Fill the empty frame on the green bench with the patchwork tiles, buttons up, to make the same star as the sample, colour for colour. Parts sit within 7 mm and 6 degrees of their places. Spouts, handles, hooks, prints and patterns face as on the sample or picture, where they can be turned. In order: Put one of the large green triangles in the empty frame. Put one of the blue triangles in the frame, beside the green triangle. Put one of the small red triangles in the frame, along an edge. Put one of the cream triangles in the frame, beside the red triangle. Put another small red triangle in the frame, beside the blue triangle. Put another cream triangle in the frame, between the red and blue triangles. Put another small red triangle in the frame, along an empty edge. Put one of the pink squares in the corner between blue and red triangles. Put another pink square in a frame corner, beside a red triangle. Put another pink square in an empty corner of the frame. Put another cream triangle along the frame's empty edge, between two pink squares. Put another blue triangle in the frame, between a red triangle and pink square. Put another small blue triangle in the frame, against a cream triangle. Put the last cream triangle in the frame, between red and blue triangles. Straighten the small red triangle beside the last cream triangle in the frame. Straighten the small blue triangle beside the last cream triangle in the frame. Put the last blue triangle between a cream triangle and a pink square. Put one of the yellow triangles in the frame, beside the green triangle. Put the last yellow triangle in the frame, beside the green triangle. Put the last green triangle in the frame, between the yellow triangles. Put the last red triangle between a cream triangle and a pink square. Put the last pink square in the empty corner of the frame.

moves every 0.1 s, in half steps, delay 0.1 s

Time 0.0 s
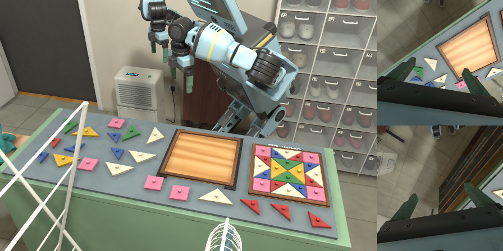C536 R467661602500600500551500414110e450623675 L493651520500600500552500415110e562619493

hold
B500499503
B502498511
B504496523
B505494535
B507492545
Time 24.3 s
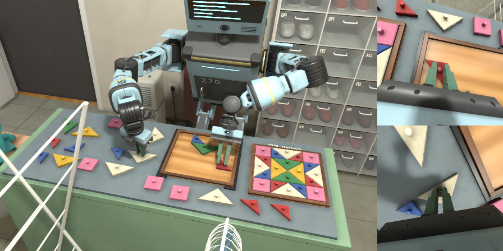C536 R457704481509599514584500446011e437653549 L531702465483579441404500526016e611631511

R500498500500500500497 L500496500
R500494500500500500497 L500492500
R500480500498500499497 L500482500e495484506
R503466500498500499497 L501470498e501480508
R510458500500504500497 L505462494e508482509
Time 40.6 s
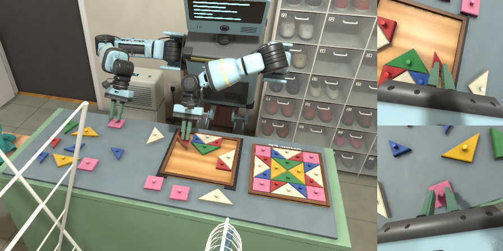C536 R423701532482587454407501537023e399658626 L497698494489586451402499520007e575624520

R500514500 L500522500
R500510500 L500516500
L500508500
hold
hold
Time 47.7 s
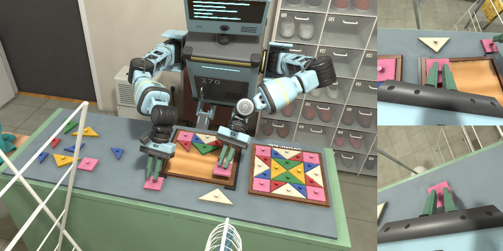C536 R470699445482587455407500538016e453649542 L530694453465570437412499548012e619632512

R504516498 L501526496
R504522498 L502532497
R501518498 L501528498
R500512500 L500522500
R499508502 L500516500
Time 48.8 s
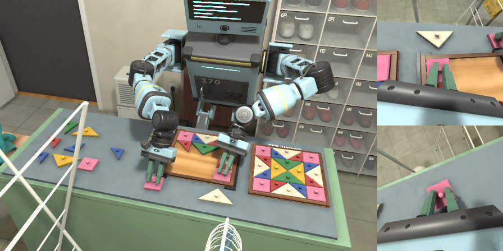C536 R471704445482587454408501538016e453652541 L530702453465570438413500549012e619637510

hold
hold
R500498500
R500496500 L500498500
R500486500 L500488500
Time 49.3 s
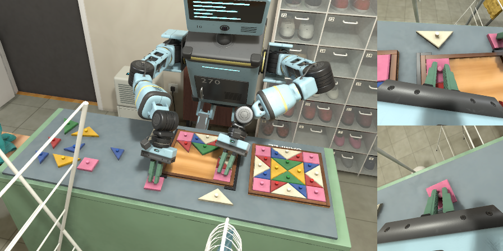C536 R471703445482587454408501538011e453652541 L530702453465570438413500549016e619637510

R500472500 L500474500e498480506
R502460504 L498464496500498500500
R507456510 L496462489501496498500
R520464526501502498500 L491472465504488498500
R540476546501504498500 L483488437508478496500
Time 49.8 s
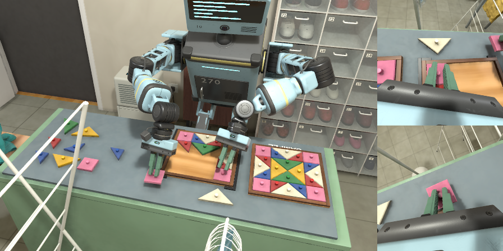C536 R473694447482587454408501539011e451647543 L529694449468571437411500545016e616632511

R550490559500504500500 L478504420511472496500
R551504562500504500500 L477516419511470496500
R549510561500506500500 L480522424509470495500
R537510546 L484520442508478496500
R524506528500502500500e499486504 L491514463504486498500
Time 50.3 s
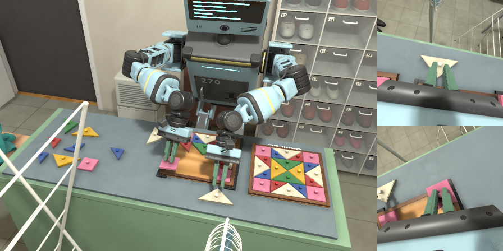C536 R485694462479587455410501543011e447642546 L524697430486578439403500522016e593641509

R512504514e500492503 L496508482e470510500
L499502494500498500500
hold
hold
R501514498 L500510500499500502508
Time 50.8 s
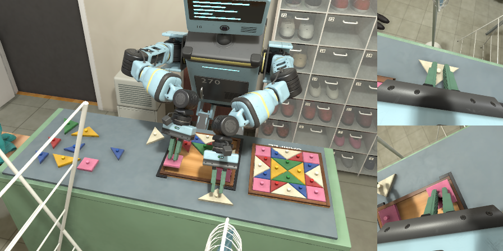C536 R487695464479587455410501543011e447641546 L523698428488579439402500519016e590643509

R502526497501502498500 L499518502
R502534497 L500522500
R501530498 L500518500
R502522501 L500514500
R502516501 L500510500
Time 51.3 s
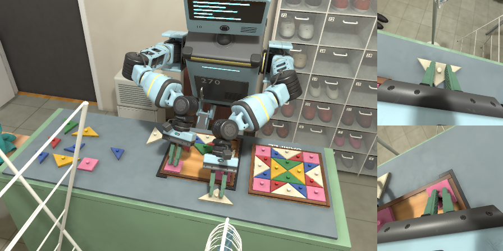C536 R487702464480587456410501544011e447645545 L523702428488578439402500519024e590645508

hold
L500502500
hold
hold
R500502500500500500505 L500500500500500500486
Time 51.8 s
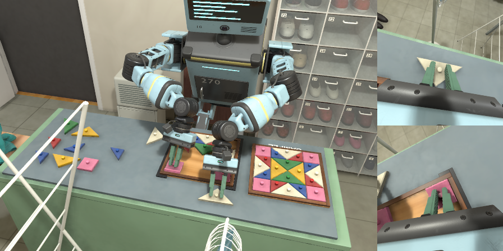C536 R487702464479587456410501544011e447645545 L523703428488578439402500519024e590645508

hold
hold
L500500500500500500497
hold
L500500500500500500497
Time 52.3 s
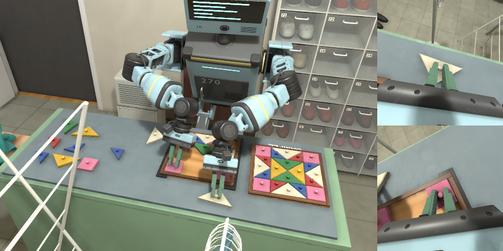C536 R487703464479587456410501544016e447646545 L523703428488578439402499519012e590645508

L500498500500500500497
R498496499 L500496500500500500497
R498488499 L500486500500500500497
R500474500 L500472500500500500497
R496464502 L499460502500500500497
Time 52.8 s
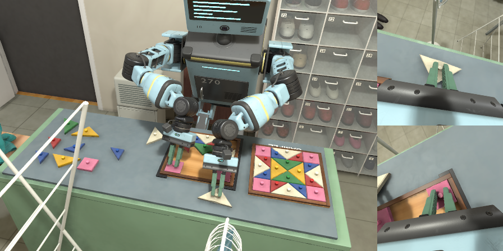C536 R487700464479587456410501544016e447644545 L523700428488578439402500519012e590644509

R488458503 L499456504500500500497
R468462508 L495460509500500500497
R442472516500498500500 L491468515500500500497
R415484522 L486480522501500498497
R396492526500498500500e425494551 L484490528501500498497
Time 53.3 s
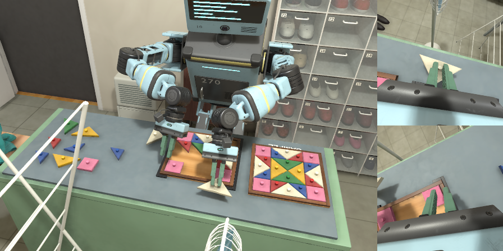C536 R475692467480587455410501543016e438641551 L522691431488578439402500519012e590638510

R387498529502498501500e425496558 L480498533500502500497
R386500531502498501500 L483500532
R386500531 L484500531
R386500531500498500500 L483500532502500501497
R383502531 L482502534503500500497
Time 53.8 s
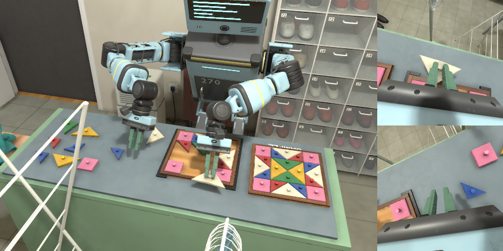C536 R445691475480587455409501541016e419643568 L517690440487578439402499520012e590635511

R384500532502498501500e451510563 L483500532500502500497
R384500532500498503500e457510563 L481500531500502500497
R386502531499498502500e463510558 L484500531
R383510531500498500500 L482506534500500500497
R383516531500498500500 L480508533500502500497
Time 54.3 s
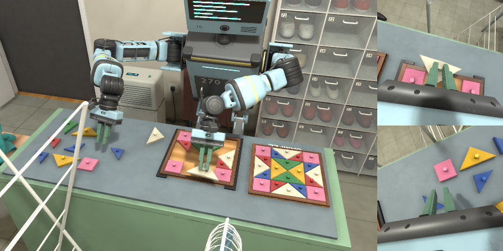C536 R414692484481587454408501539016e408646584 L512691448487578439402499521012e589632512

R390524531502498501500 L481512531501502498497e488492506
R401526527 L485512526500500500497e488492506
R420524522500498500500 L489512521500500500500
R446520514 L493512515
R470510507 L495506509500500500497
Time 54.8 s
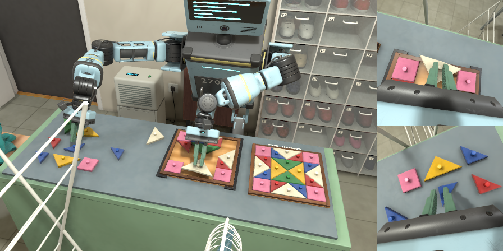C536 R390698490482587454407501538016e403651592 L508694455486579440402500522012e587631513

hold
hold
hold
R502508497500500500507 L500504500500494500500
R505516494 L502508501500486500500
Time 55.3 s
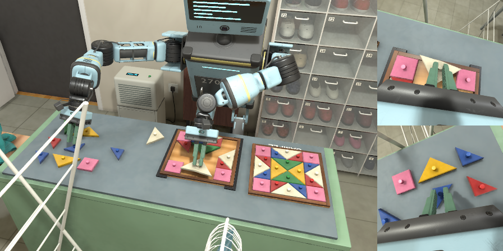C536 R389699490482587454407501538023e403652592 L508694456487579439402500520012e586631513

R504518495 L502514501500484500500
R501516498 L503520500500486500500
R500514500 L502526501500492500500
R500510500 L502528501
L500524500
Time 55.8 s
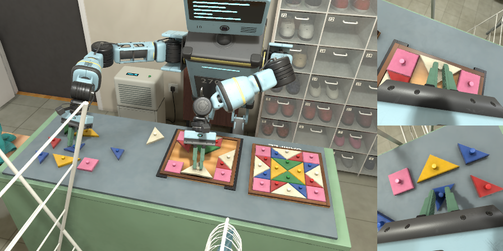C536 R389703490482587454407501538023e403653592 L509700456493579439401500510012e583634513

L500516500
R500500500
hold
hold
R500500500500500500484 L500502500502500501504
hold
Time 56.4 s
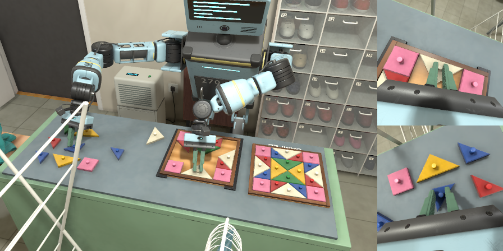C536 R390703490482587454407501538023e403653592 L509702456493578438401500510012e583635513

L500502500500500500500
hold
L498496499
R500498500500500500497 L498490499
R500488500 L500466500
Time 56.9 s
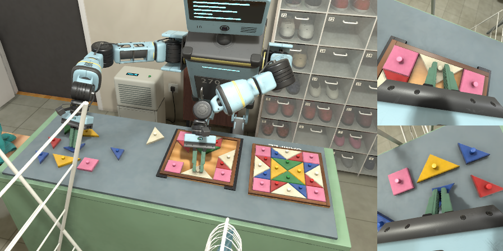C536 R390703490482587454407501538007e403653592 L509702456493579439401499510016e582635513

R500472500 L500428500
R506460499 L506398499e511450516
R514456498 L512384501e518444519
R535460494 L525394507500504500500e533448516
R560470491501498498500 L543418513502506501500e556454513
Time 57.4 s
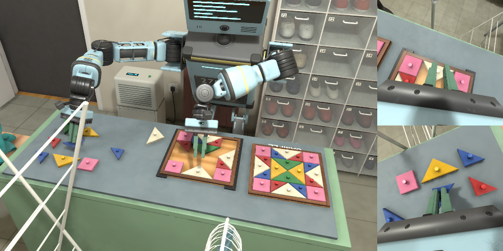C536 R392694489482587454407501538007e404650591 L510679456493578438401499511016e588623516

R588480487e509480485 L563448516503508500500
R608490485500496500500e513480477 L578476520503512500500
R620498482e516484469 L586496523503514500500e610508494
R622502483500496500500e519488462 L590502524503512500500e612520495
R623498481498496499500e524486456 L589502523503512500500e607524502
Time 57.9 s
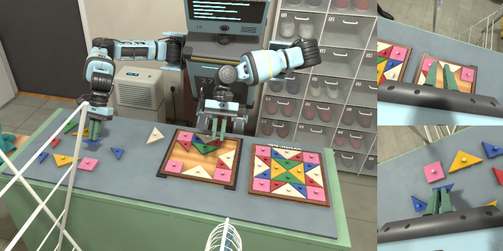C536 R418691486483587454406501535007e407645584 L529670461487580441402499521016e613620517

R622500483500496497500e529484452 L587500524503512500500e605528508
R623500484501496498500 L587502524503512500500
R622500483500496500500 L587502524503512500500e598534520
R622502483500496500500 L587500524501512498500e594540525
R621502484500496500500 L590500524502512497500
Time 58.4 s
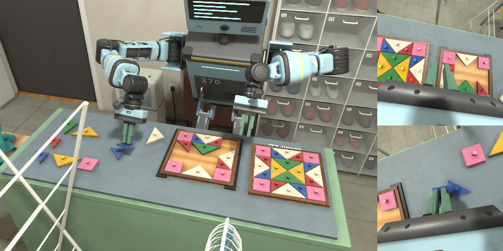C536 R450691481485587453405501532007e417641569 L553670468480581444405499532016e641628521

R621502484500496500500 L589500523504514498500
R621506484498496499500e564488440 L586500523503514500500e584548542
R616512484500496497500e570488442 L583502523503512500500
R605512485501496498500e566494450 L577502521503510500500
R584512489500496500500 L562500518501508498500
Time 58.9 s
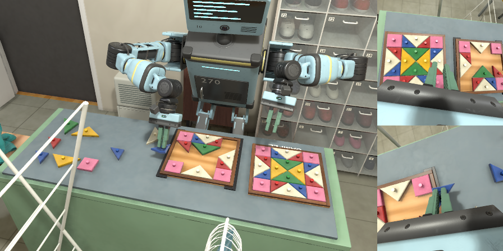C536 R482693477487587453404502529007e435639554 L576670474475582449410499543016e662639533

R556508493 L541500512501506498500
R531504496 L521500506
hold
hold
hold
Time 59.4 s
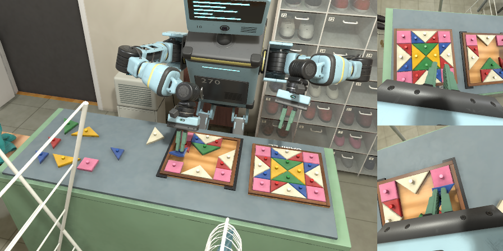C536 R493694475487587452404501528007e440639550 L584670476473583450411499546016e667642537

R499512502500496500500
R499526502502494501500
R498532503
R499528502
R500522500
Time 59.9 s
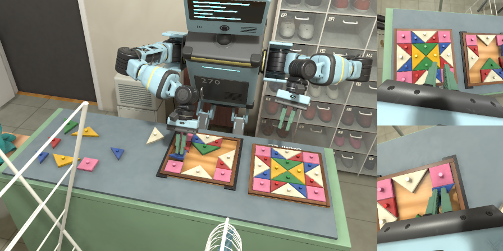C536 R493699476488587453403501525007e439642550 L584670476474583450411499546016e666641537

R500516500
R500508500
R500502500
hold
L500500500
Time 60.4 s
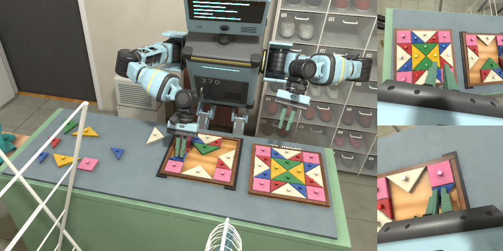C536 R493702476488587452403501525007e439643549 L584670476474583450411499546016e666641537

R500502500500500500509
hold
hold
hold
hold
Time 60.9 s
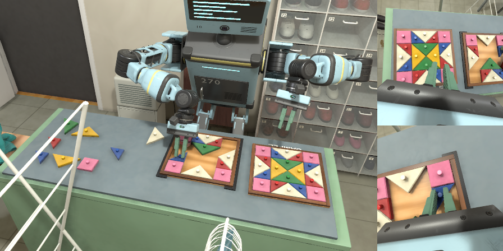C536 R493702476488587453403501525016e439644549 L584670476474583450411499546016e667641537

R500498500
R500494500
R500482500
R498470499
R492462501
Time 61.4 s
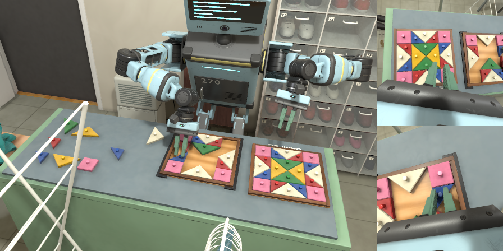C536 R493699476488587452403501525016e439642550 L584670476474583450411499546016e667641537

R480462503
R455468506
R430478509e452492536
R405488512501502498500e441494548
R391496514500504500500
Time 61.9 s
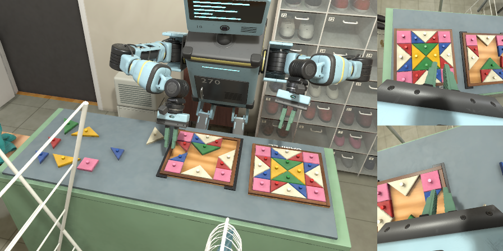C536 R478691478489587453403501526016e430639558 L584670476474583450411499546016e667641537

R385504518
R385506518500502500500
R384512516
R389520516500504500500e453516557
R395526515
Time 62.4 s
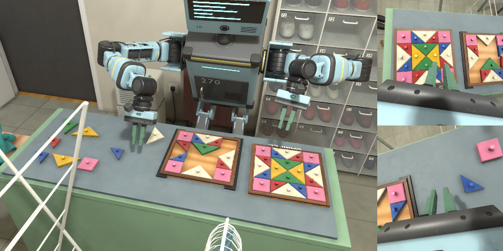C536 R448694482488587453404502528016e414644574 L584670476474583450411499546016e667642537

R407524512
R433520509502502501500
R460516507
R482508504
hold
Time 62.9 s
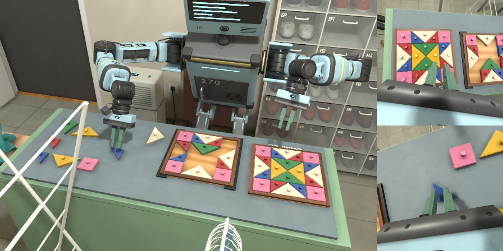C536 R432699484487587453404501529016e409648581 L584670476474583450411499546016e666642537

hold
hold
R501508498500500500507
R501516498
R501520498
R501516498
